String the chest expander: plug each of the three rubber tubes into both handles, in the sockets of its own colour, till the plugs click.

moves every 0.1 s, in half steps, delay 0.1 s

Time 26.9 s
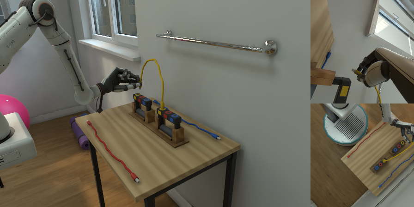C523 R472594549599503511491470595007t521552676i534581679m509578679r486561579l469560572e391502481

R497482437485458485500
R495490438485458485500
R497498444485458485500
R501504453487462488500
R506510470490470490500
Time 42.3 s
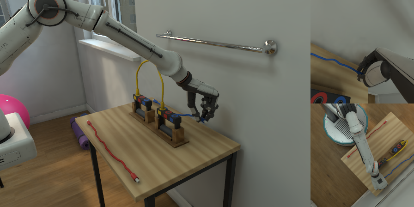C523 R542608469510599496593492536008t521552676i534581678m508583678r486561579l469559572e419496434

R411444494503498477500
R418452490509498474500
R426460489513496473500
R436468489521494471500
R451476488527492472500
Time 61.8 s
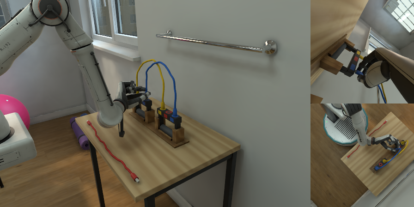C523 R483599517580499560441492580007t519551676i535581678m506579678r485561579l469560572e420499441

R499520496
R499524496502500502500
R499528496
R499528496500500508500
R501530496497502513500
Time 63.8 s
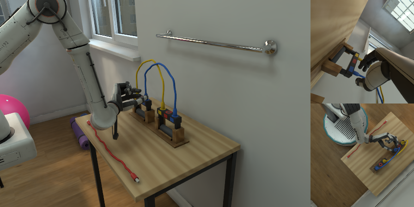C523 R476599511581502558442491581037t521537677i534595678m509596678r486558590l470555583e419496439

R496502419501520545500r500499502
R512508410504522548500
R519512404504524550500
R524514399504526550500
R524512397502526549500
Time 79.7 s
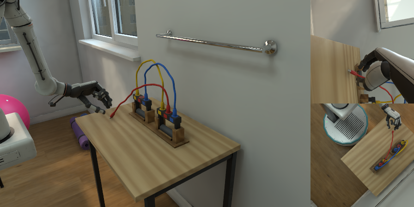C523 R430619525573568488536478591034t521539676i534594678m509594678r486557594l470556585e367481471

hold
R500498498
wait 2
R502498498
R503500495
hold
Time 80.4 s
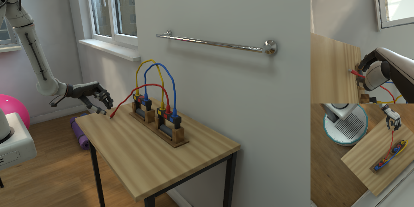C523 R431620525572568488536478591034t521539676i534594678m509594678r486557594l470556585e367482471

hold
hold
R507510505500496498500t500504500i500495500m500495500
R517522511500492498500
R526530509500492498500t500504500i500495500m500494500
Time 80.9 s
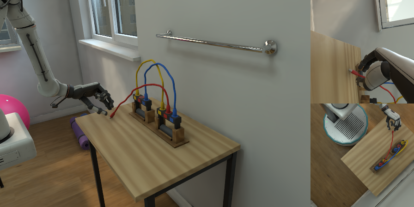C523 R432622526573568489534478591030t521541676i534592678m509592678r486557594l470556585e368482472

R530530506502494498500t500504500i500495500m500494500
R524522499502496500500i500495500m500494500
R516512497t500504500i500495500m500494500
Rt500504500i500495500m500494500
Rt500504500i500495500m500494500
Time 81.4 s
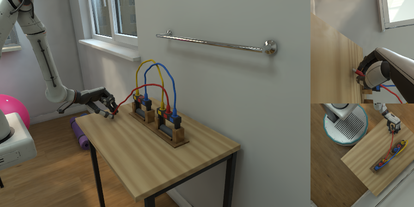C523 R438628527574567492531478593015t522547676i534584678m509582678r486557594l470556585e375488476

Rt500501500i500499500m500494500
Ri500498499m500499499
Rt501514496i498492497m500494496r500500498l501500498
Rt502526491i497486495m499488493r500500496l501500496
Rt503535487i496482494m499484492r500500496
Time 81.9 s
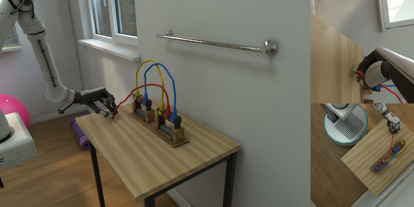C523 R438628527574567492530478593010t521548676i534581678m509578677r486557593l470556584e375488476

Ri497483494r500500496l501501496
Rr500500496l501501496
Rr500500496
Rm497484493r500501496l500501497
Rt504534487i496483494r500501496l500501497
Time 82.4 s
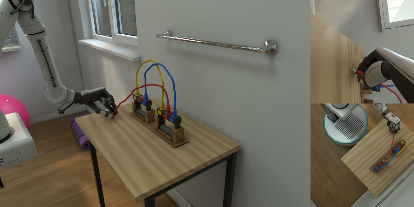C523 R438628527574567492530478593008t521550676i534580678m510577677r486557586l470557577e375488476

hold
Rm500484492r499501496l500501497
hold
Ri497482493r499502498
hold
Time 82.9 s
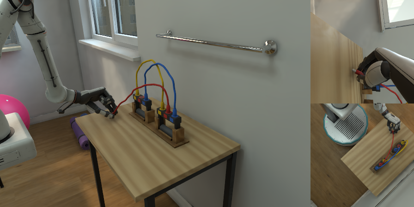C523 R438628527574567492530478593008t521549677i533580679m510577678r486558581l469559573e375488476

R500496498
R496480499t504535486r500502499l500501499
R494462499501498496500
R504458497505494483500
R517464494508490470500
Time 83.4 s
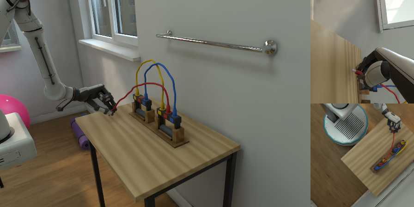C523 R438622528576565493529476593008t522549677i534579678m510577678r486561580l469560572e374486474

R535464493506484462500
R550460494506480458500
R558458492504476458500
R562456491502470461500
R561452488499468464500
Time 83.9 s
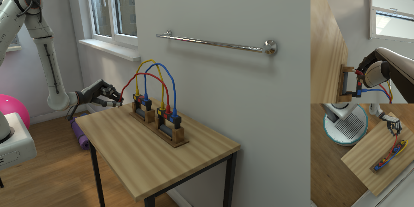C523 R450610528593535512501466594008t522549677i534579678m510577678r486561580l469560572e383491476

R558450482495466466500
R555448479496464468500
R554448475494462471500
R552456477490460473500
R551466481489462476500
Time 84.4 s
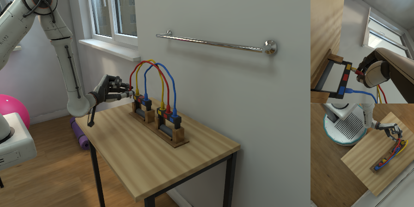C523 R464595524591509541462477590008t522549677i534579678m510577678r486561580l469560572e403491459

R551482490487464478500
R547496501488468482500
R541510510492480489500
R534516517495492497500
R519510512
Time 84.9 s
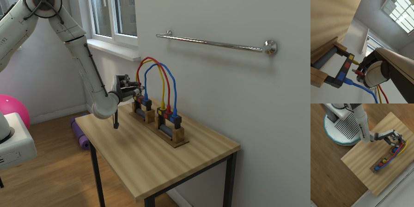C523 R476594526578500562438493578007t522549677i534579678m510577678r486561580l469560572e414493445

hold
hold
R498498498
hold
hold
hold
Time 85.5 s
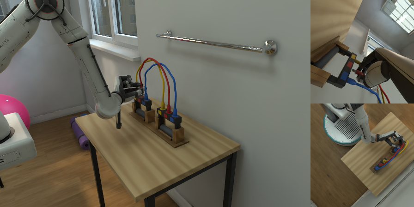C523 R477595527578501562438493578007t522549677i534579678m510577678r486561580l469560572e415495446

R498498500
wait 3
R497498496500500502500
R497502495501500506500
R497506495504500507500
R497506496
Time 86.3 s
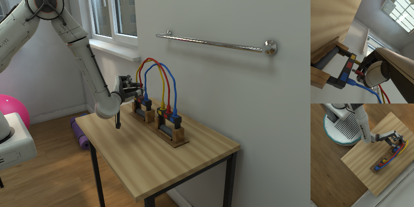C523 R477595527578503562438491578007t522549677i534579678m510577678r486561580l469560572e415495446

R500506498
R500506498
R498506498
R498508498
R500498498500500500500
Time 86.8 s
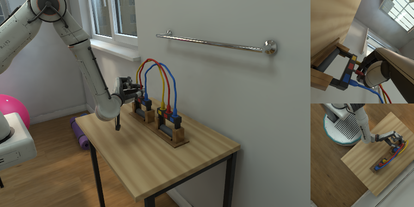C523 R477597527578503562438489578007t521549677i534579678m510577678r486561580l469560572e416496446

hold
R498498498
hold
hold
hold
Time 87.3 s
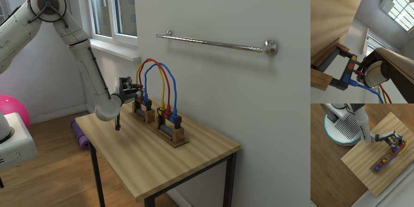C523 R477597527578503562438489578007t521549677i534579678m510577678r486561580l469560572e416496446

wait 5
R500498498500500502500
R498496498
R498494498496500503500
R498494498495500507500
R500496498495500507500
R500500498
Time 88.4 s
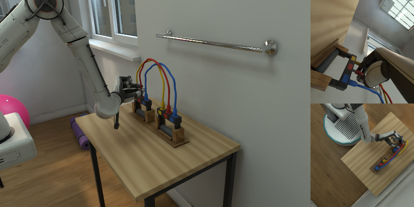C523 R477596527578507562439488578007t522549677i534579678m510577678r486561580l469560572e414494446

R500504498
R500506498
R500506498
R498508498
R498508498500500502500
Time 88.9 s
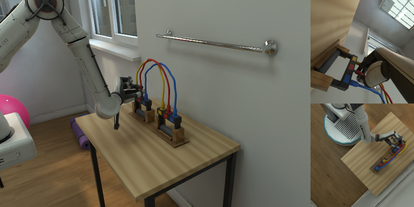C523 R477598526578508562439489578007t521549677i534579678m510577678r486561580l469560572e415495446

R500498498500500500500
hold
R498498498
hold
hold
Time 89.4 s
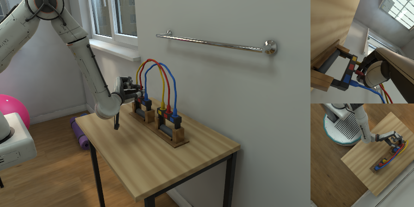C523 R477598526578508562439489578007t521549677i534579678m510577678r486561580l469560572e415495446

hold
R498498498500500502500
R498496498
R498490498
R498488500
R500492502504500499500
R500498502506500499500
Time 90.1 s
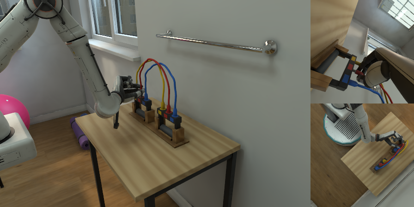C523 R477597526578508562439488578007t521549677i534579678m510577678r486561580l469560572e414494445

R500502500
R500504498
R498506498
R498508498
R498512498
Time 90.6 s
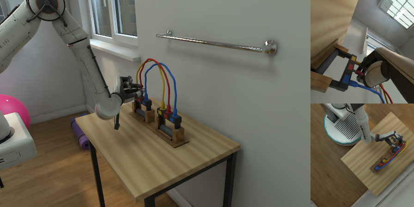C523 R477597527578506563439486578007t521549677i534579678m510577678r486561580l469560572e415496446

R500498498
hold
hold
hold
hold
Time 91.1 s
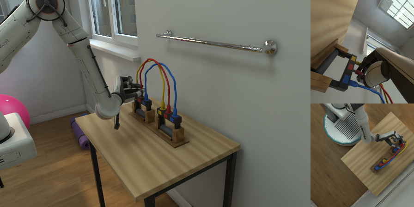C523 R477597527578506562439486578007t521549677i534579678m510577678r486561580l469560572e415495446

hold
R498498498
R498494498
R498494500502500500500
R500496500505500497500
R500500500505500495500
R500502500
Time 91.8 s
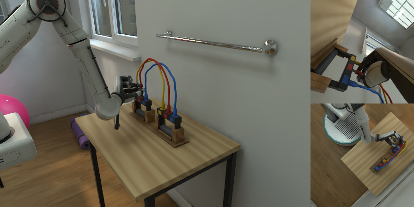C523 R477596527578504562439485578007t521549677i534579678m510577678r486561580l469560572e415496446

R500504500
R500506498
R498508498
R500498498500500500500
hold
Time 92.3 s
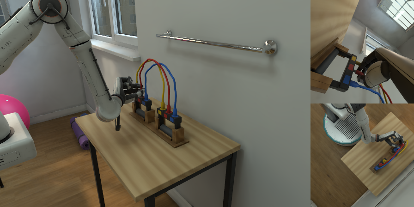C523 R477597527578502563438486577007t521549677i534579678m510577678r486561580l469560572e417498447

hold
R498498498
hold
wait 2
R498498498500500502500
R498496498
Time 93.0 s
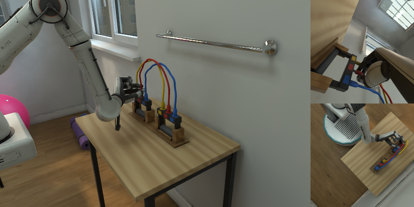C523 R477597527578503563438486577007t521549677i534579678m510577678r486561580l469560572e416497447

R499496496496500503500
R500494492495500503500
R500498492495498503500
R501502496
R500504498
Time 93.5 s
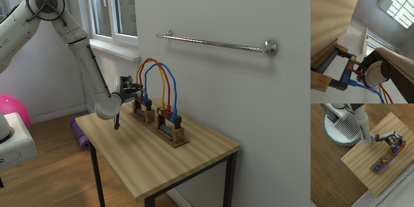C523 R477596526578507563438487578007t521549677i534579678m510577678r486561580l469560572e415495445

R498506498
R498508498
R500508498
R500508498
R500498498
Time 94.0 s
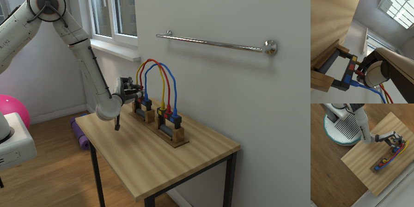C523 R477598526577507563438487577007t521549677i534579678m510577678r486561580l469560572e416496446

hold
hold
hold
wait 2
R500506498t504539484i495480492m497481491
R500510498t505542482i495479491m497480489
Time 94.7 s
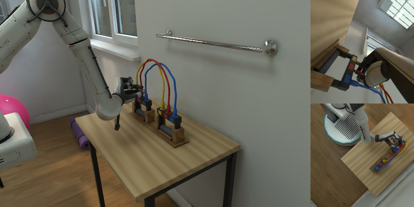C523 R477598526577507563438487577007t521549677i534579678m510577678r486561580l469560572e416496446

R500516498i495478491
R500518498500502502500t506542482m499479489
R500520498502502502500
R500520498502500502500
R499526496502500502500t506543481i496477490
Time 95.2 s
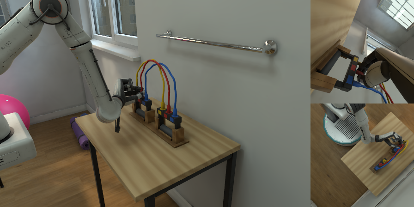C523 R477600526578505563438486577007t521550677i533579678m512577678r486561580l469560572e417498446

R499528496502500502500
R499530496499500506500
R503524495498502511500
R503524493500502510500
R503526493503502505500
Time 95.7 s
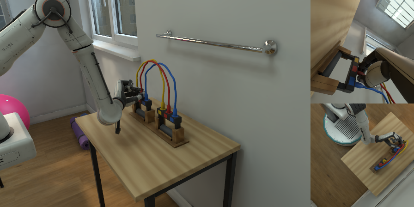C523 R477601527577506563438482577007t519550676i534578678m513578679r486561580l469560572e419501447

R500526492503502504500
hold
hold
R499510496492500500500t508541482i495478491
R497498496485502497500t506529489i496487494m495484491r500499502l501499502
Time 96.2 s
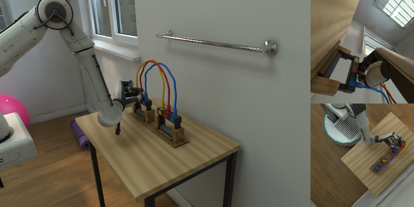C523 R477601526577504564438481576006t518551676i534579678m513579679r486561580l469560572e420502447

R497496496t504506497i499504499m497501497r500497509l501497507
R495498495496500499500t502490500i501511499m497515499r500498507l502495509
R485492487t502487501i501514500m499516499r500498510l501498508
R468486474t502485502i500513501m499515500r500499507l500499505
R448480457t501489501i499505500m499506500r500499504
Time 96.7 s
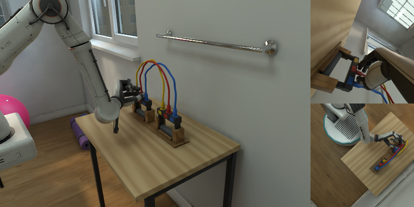C523 R476601525578507563439486578024t521545676i535589678m509590678r486558589l470555581e417498446

R437478450t500495500i499500500m499500500r500500502l500500502
R434474446t500501500m500497500
R439472449t499503500
R451476459
R466482472t500502500
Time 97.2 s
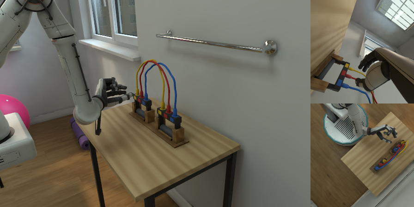C523 R459594511578508563439486578036t521537677i534594678m509594678r486557594l469556585e411489439

R483490485t500501500
hold
hold
hold
hold
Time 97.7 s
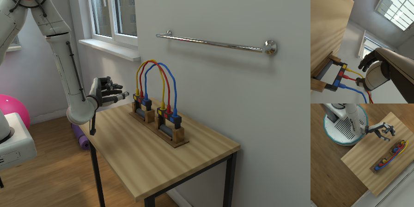C523 R456592509578507563439486578034t521538677i534594678m509594678r486557594l469556585e409486436

hold
hold
hold
hold
hold
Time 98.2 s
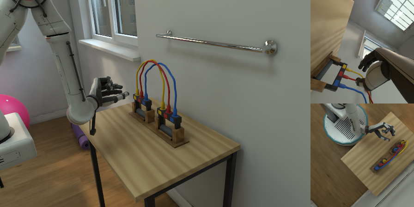C523 R456592509578507563439486578035t521538677i534594678m509594678r486557594l469556585e409486437

hold
hold
hold
hold
hold
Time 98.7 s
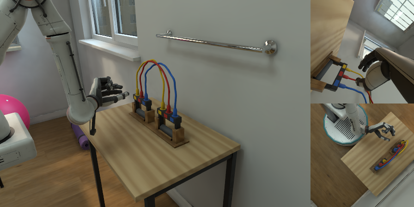C523 R456592509578507563439486578035t521538677i534594678m509594678r486557594l469556585e409486437

done
